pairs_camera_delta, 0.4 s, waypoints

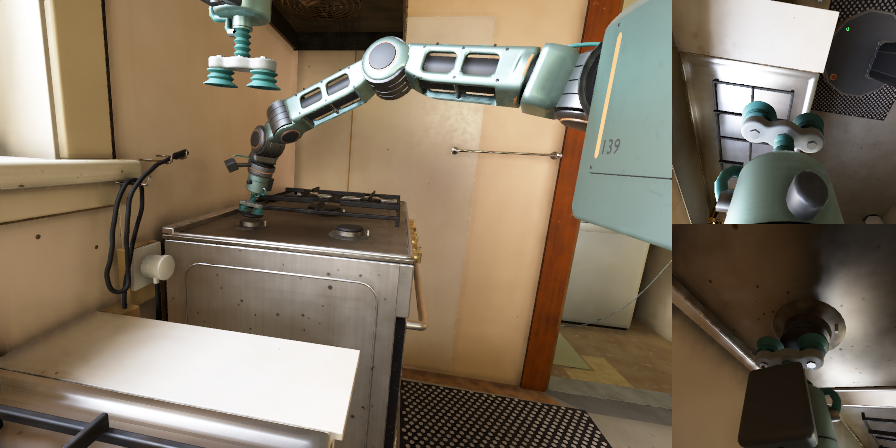R -228 -33 905, -32 89 32, 82 43 -37, 0. L -93 -135 338, -9 96 26, 95 16 -27, 40. Camera 304, 5 -98 -20

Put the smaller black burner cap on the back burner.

R: position x=-6 y=+8 z=-2 rotation rx=+0.9 ry=-0.3 rz=+0.1 | L: position x=-1 y=+0 z=+0
